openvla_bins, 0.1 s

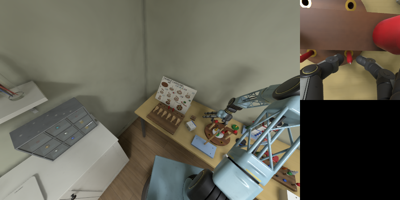R 658 227 994, -12 71 70, -75 -53 40, 28, tips 0 -26 176, 30 121 160, 0 25 178, -30 122 159. Base. Camera 1760, 0 -68 -74

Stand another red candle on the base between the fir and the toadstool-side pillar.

127 121 121 128 128 128 46 128 128 128 128 128 128 128 128 128 128 128 128 128 128 128
